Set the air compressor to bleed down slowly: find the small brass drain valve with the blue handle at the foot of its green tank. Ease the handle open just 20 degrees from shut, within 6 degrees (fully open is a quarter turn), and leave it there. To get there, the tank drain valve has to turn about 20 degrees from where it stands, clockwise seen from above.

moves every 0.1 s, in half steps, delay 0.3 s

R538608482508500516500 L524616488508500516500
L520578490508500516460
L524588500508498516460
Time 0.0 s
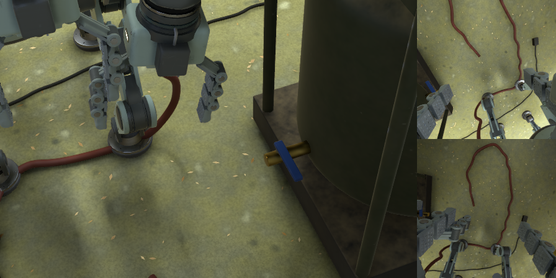C550 R454641377504598483404499472112e376575394 L476662390479598495405479477116e495621474

L526610512506496514460
L528638528502496512500
R536574482510500518507 L530658538500496510460
L534672546500494508460
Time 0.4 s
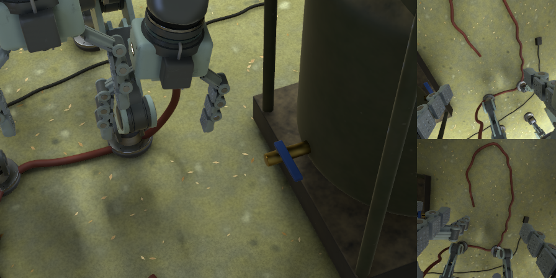C550 R454643378504598483404499472111e377577394 L476666392480598495405479476116e494622476

L536676548500494506460
L540678550500494504463
L542678548498494502500
L548678548498494500500
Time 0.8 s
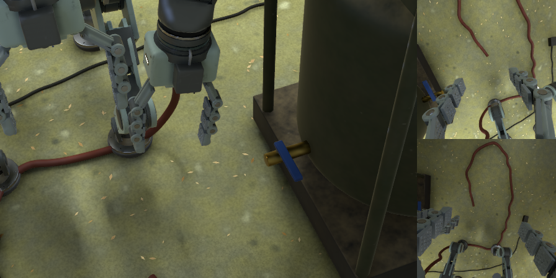C550 R454642378504599484404499472114e377577394 L480682402485598489405483474071e494627489

L552676550500496500500
L558676550500496496500
L564674550498496492500
L568668546498496488500
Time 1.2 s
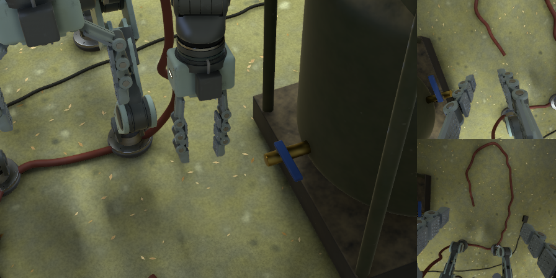C550 R454641378504599484404499472116e377576394 L490701413497598481404491472041e494630504

L570664544498498484500
L564656536498500482500
L552648528500500480500
L532638516502500484500
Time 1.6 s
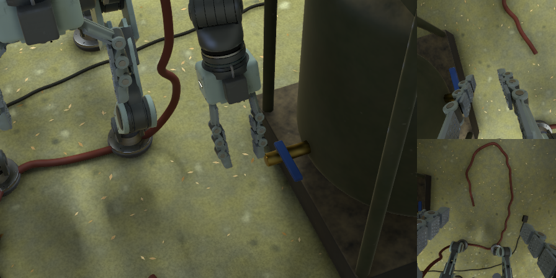C550 R454640378504599484404499472116e377576394 L506716422515595473405507470041e493630513

L514634510504500490500
L502628506506500496500
L490626506508500504500
L488622506508500510500
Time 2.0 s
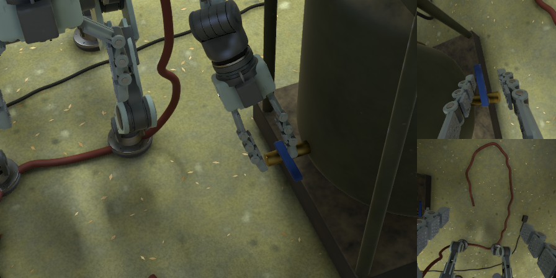C550 R454640378504599484404499472116e377576394 L518722426538587468409528469041e490632516

hold
hold
R536574482e500500500 L486594510e500500500
Le500500500
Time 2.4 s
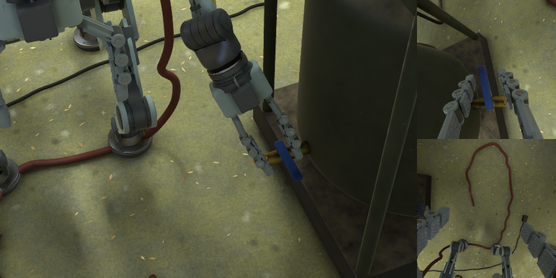C550 R454639378504599484404499472116e377575394 L519723425545583467412535469041e486633515

hold
hold
hold
hold
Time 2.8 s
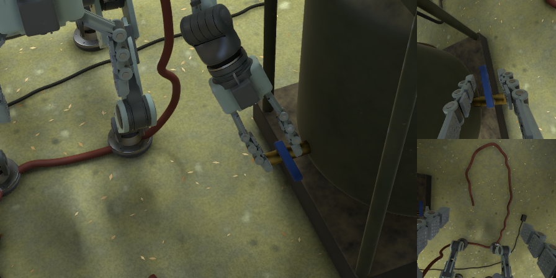C550 R455638377502599484404498472116e377571393 L519722426543584468411534469041e487630515

R530582486 L490598506
R530568486e500514502 L490584506e500506498
R532550486e500496502 L490568506e500488498
R530536486e500482500 L492550506e500478500
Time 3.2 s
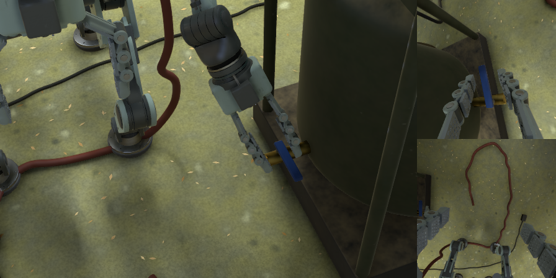C550 R455638377502599484404498472116e377571394 L519722425543584467411534469041e486630515

R526520488e500474500 L494532504e500476502
R522516490e500472500 L496528504e498472498
R518514492e502474502 L496524502e496470492
R514516492e502478504 L498522502e492468486
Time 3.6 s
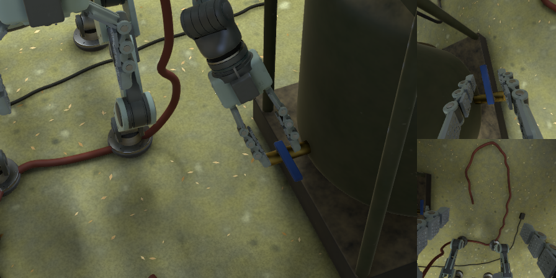C550 R456633377500599486404496472116e377567393 L518718426542585469410532470041e487625516

R510522494e504488506 Le490476480
L500528500
hold
hold
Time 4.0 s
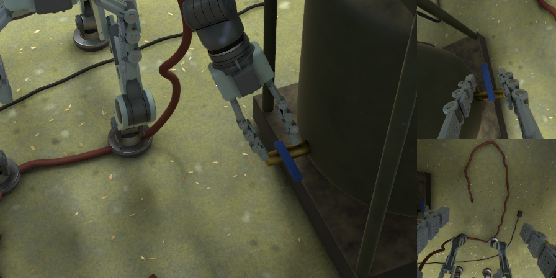C550 R458628376497599487404493472116e377559393 L518715426539587469409530470041e487618517

hold
hold
hold
hold
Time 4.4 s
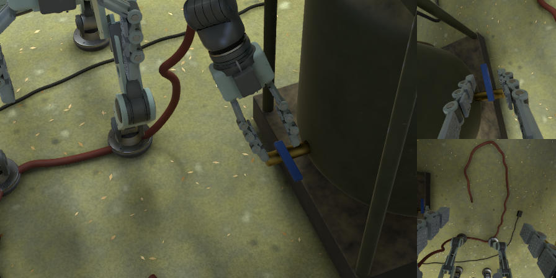C550 R458629376497599487404493472116e377558393 L518716426539587470409530470041e487616516

hold
hold
hold
L514548496498498506500
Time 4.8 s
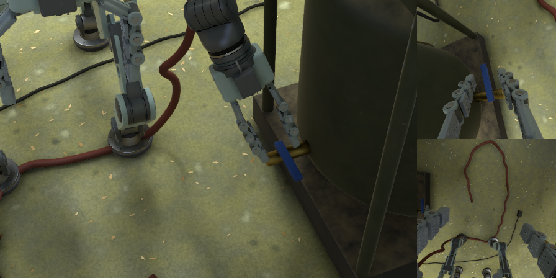C550 R458629376497599487404493472116e377558393 L518716426539587470409530470041e487616516

L526578488494496512500
L530586486494496510500
L526578488
L516562492
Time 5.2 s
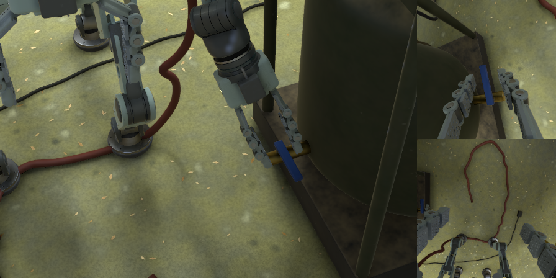C550 R458630376497599487404493472116e377558393 L520721425537588469409527469041e487616514

L510544496
L504528500
hold
L500510502502500500500
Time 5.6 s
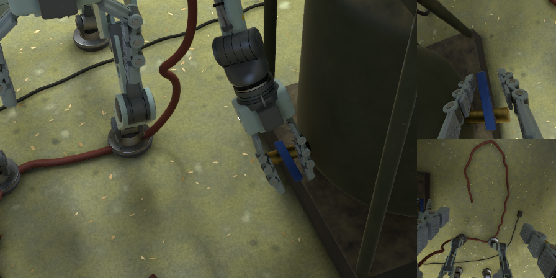C550 R458630376497599487404493472116e377558394 L525734422534588467408523467041e485616498

L500510502502500500460
L500510502502500500460
L500510502502500500460
hold
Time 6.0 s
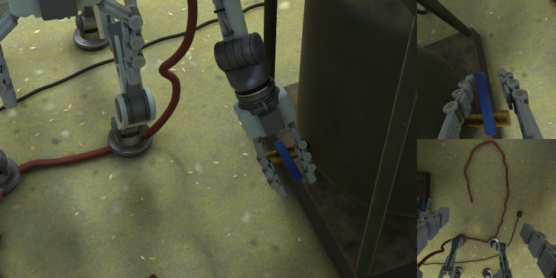C550 R458630376497599487404493472116e377558394 L525735422534588467408523467041e484616493

hold
L498508500500500502463
hold
L490510498
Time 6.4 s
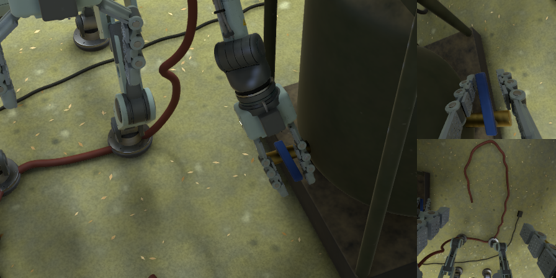C550 R458631376497599487404493472116e377559394 L525736422534588468409524467032e484616493

hold
hold
hold
hold
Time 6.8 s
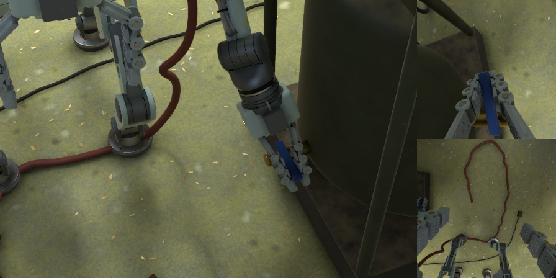C550 R458631376497599487404493472116e377559394 L526735423534588468409524467014e484616493

L486510496500506500500
L484510496500512500500
L480510494502520500500
L474510494502526500500
L470510492502530500500
L466510492500532502500
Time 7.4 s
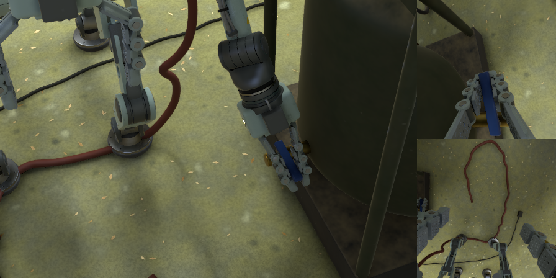C550 R458631376497599487404493472116e377559394 L526735423534588467408523468014e485616493

L464510492500532502500
L464510494500532500500
L462510494500532500500
L462510494500530500500
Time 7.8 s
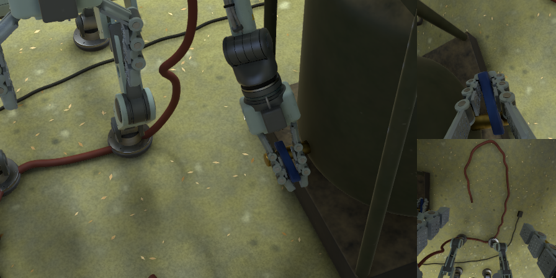C550 R458631376497599487404493472116e377559394 L525735422529588463405523481016e488615495

L464510496500526500500
L466510496500522500500
hold
L472510498
